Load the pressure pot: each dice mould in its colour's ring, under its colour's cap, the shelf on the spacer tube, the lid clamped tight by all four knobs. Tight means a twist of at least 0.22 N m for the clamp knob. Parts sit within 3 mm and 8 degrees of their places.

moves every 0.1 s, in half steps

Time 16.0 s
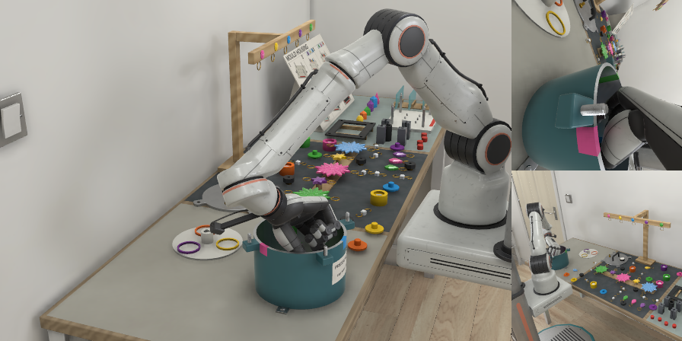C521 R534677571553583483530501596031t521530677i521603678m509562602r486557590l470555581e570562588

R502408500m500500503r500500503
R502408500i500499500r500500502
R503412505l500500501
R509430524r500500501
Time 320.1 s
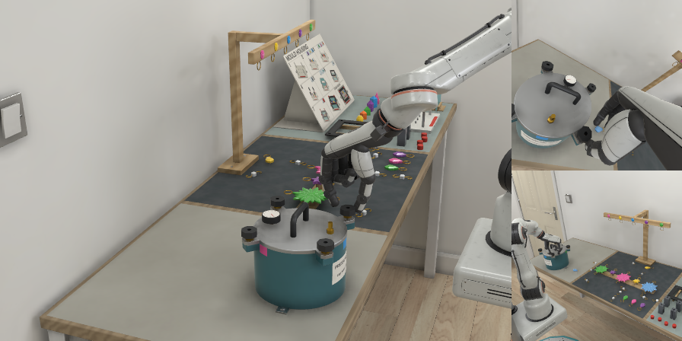C521 R548654592501600499421501561022t517535677i522595678m509562605r486557593l470556584e667561622

R459498451
R461498451t508505500
R495500452t509511499
R541500457t505509499
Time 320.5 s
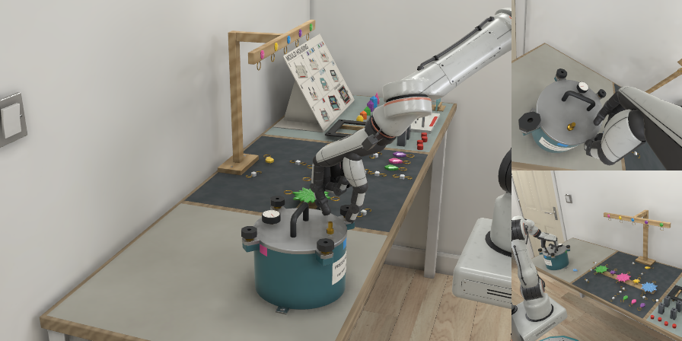C521 R544654582501600500421500561020t523537677i522596678m509562605r486557593l470556584e657560618

R555498493t500501500
R544498535
R542500553t498498500i499500500
R544502554i499494499
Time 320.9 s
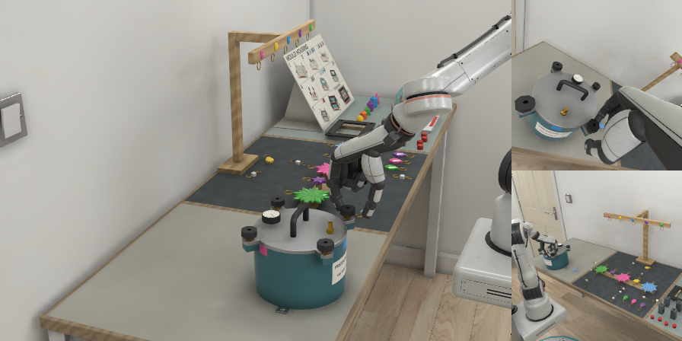C521 R554654588500600500420500561023t522537677i521602679m509562605r486557593l470556584e667561624

R506500552i499490499
R456498546i500495499
R447500510i500499500
R457500469
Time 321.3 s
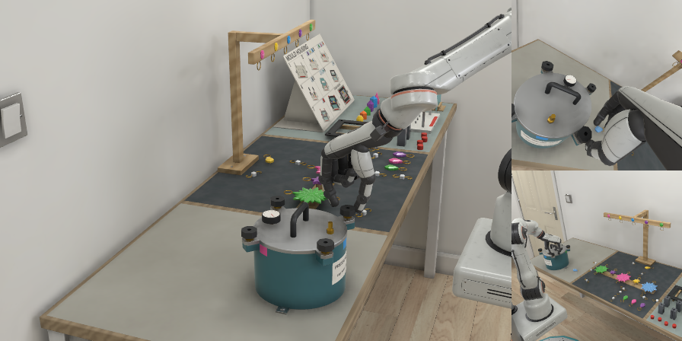C521 R548654592501600499421501561022t517535676i522595678m509562605r486557593l470556584e666561622

R461498451i500501500
R459500451
R495500452t509511499
R542500455t505509499
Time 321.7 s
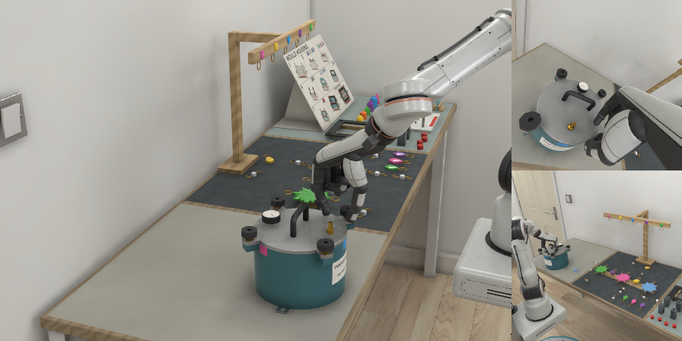C521 R543654583501600500421500561022t521536677i522596678m509562606r486557593l470556584e657560618

R555498493t501502500
R542498535t498499500
R540500553
R544502556
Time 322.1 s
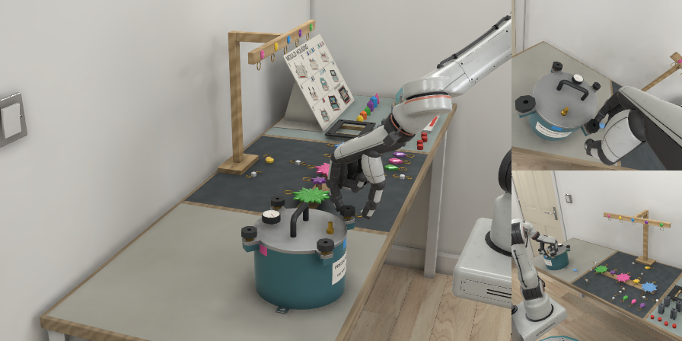C521 R554654588500600500420500561023t521537676i521602679m509562605r486557593l470556584e667561624

R506500552i499490498
R458498545i500495499
R447500510i500499500
R463500472
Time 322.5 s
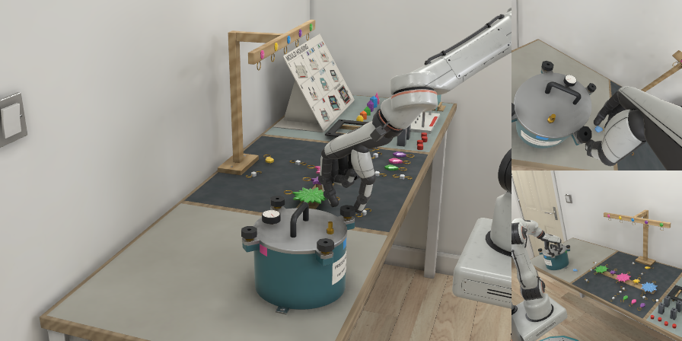C521 R548654593501600499421501561022t517535676i522596678m509562605r486557593l470556584e666561622

R480500469
Rt507504500
Rt509507500
Rt509509500
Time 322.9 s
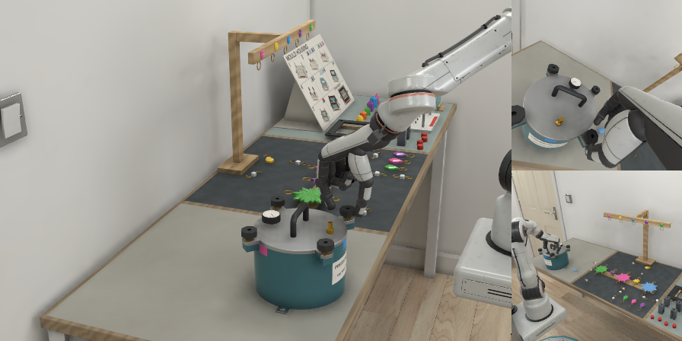C521 R546654589501600500421501561028t518530677i522596678m509562605r486557593l470556584e663560621

Rt509511499
Rt508512499
Rt507514498
R492500498t506515498
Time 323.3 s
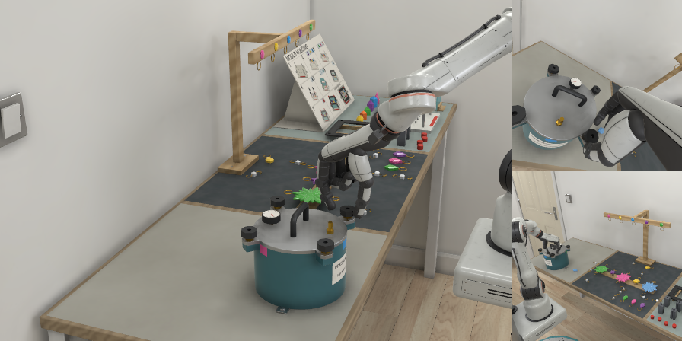C521 R546654589501600500421501561028t521530678i522596678m509562605r486557593l470556584e663560621

R473500482t506516497
R466500467t505517497
R501500455t503517497
R545498460t498505499
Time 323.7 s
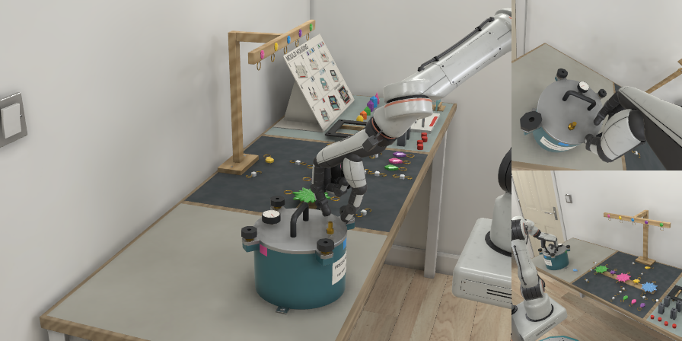C521 R545654581500600500421500561011t527547675i522596678m509562605r486557593l470556584e657560618

R553498498t495494501
R544498537t495490502
R543500551
R544502554
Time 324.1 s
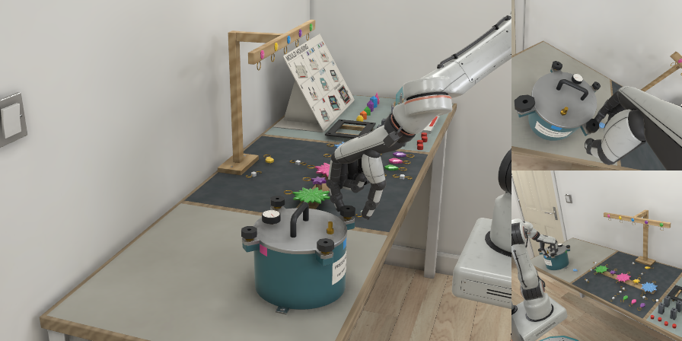C521 R554654588500600500420500561022t522538677i521602679m509562605r486557593l470556584e667561624

R502500553t499498500i499491499
R455500544
R448500504i500499500
R458500467
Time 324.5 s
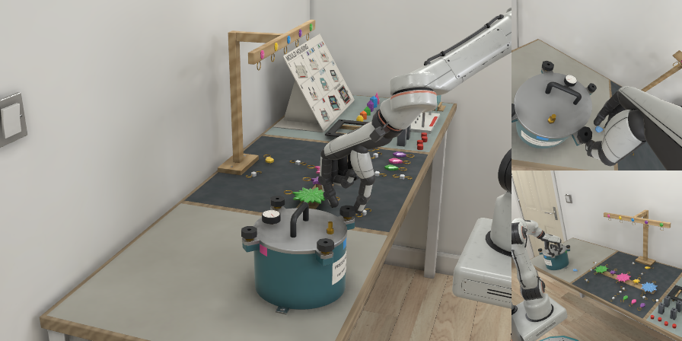C521 R547654592501600499421501561023t516535676i521596678m509562605r486557593l470556584e666561622

R459498451
R461498449t508505500
R502500449t510512499
R545500458t505509499
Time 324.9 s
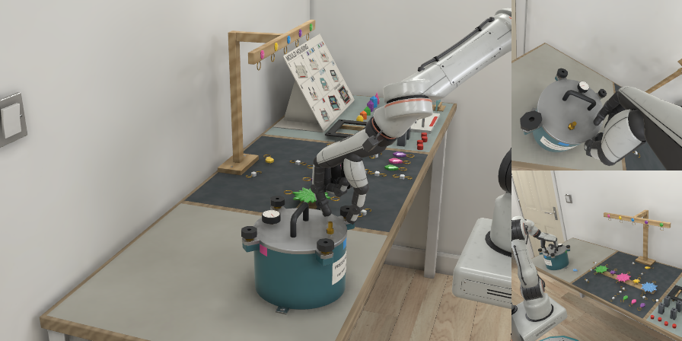C521 R545654581501600500421500561020t523537676i522596678m509562605r486557593l470556584e657560618

R555498499t500502500
R543498539t498499500
R542500553
R542502553
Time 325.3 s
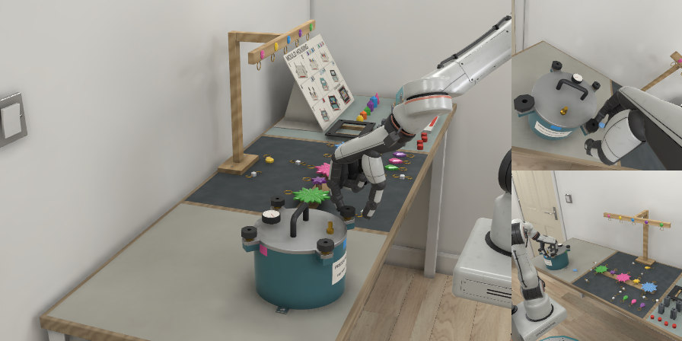C521 R554654588500600500420500561023t522537676i522601679m509562605r486557593l470556584e667561624

R500500551i499491498
R455500542
R448500506i500499500
R458500467
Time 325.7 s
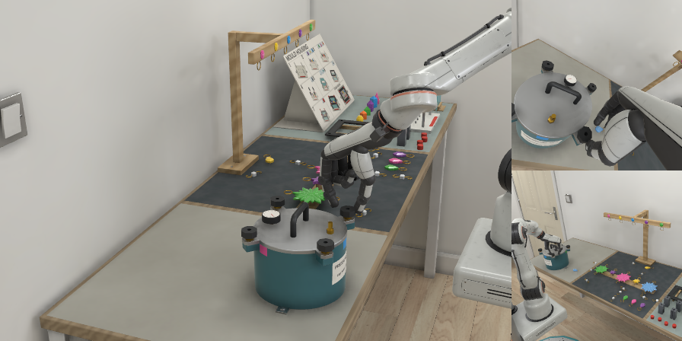C521 R547654592501600499421501561023t516535676i521596678m509562605r486557593l470556584e666561622

R459498451i500501500
R463498452t509506500
R502500451t509511499
R545500458t504508499
